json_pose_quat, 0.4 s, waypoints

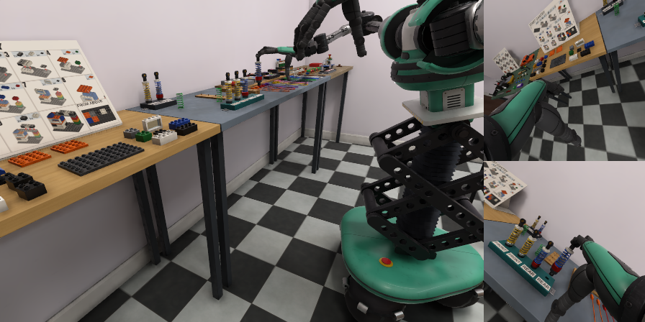R 592 -168 929, 57 7 -82, 82 4 57, 96, tips 16 -36 106, 21 130 107, 4 130 108, -12 131 104, -31 124 85. L 362 432 1021, -1 0 -100, -98 -19 1, 96, tips 15 12 123, 21 -106 124, 4 -106 125, -13 -107 122, -28 -104 102. Base. Camera 365 1014 1042, 28 -87 -41, -96 -29 -3
{"right": {"position": [0.592, -0.168, 0.929], "rotation": [0.191, 0.655, 0.694, 0.230], "gripper": 0.096, "thumb": [0.016, -0.036, 0.106], "index": [0.021, 0.130, 0.107], "middle": [0.004, 0.130, 0.108], "ring": [-0.012, 0.131, 0.104], "little": [-0.031, 0.124, 0.085]}, "left": {"position": [0.362, 0.432, 1.021], "rotation": [0.005, 0.773, -0.635, -0.004], "gripper": 0.096, "thumb": [0.015, 0.012, 0.123], "index": [0.021, -0.106, 0.124], "middle": [0.004, -0.106, 0.125], "ring": [-0.013, -0.107, 0.122], "little": [-0.028, -0.104, 0.102]}, "base": [0.000, 0.000, 0.000]}

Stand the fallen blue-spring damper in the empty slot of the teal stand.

{"right": {"position": [0.582, -0.182, 0.929], "rotation": [0.191, 0.655, 0.694, 0.231], "index": [0.009, 0.132, 0.104], "middle": [0.015, 0.127, 0.108], "ring": [-0.013, 0.131, 0.104], "little": [-0.031, 0.125, 0.083]}, "left": {"position": [0.361, 0.432, 1.021]}, "base": [0.009, 0.013, 0.000]}
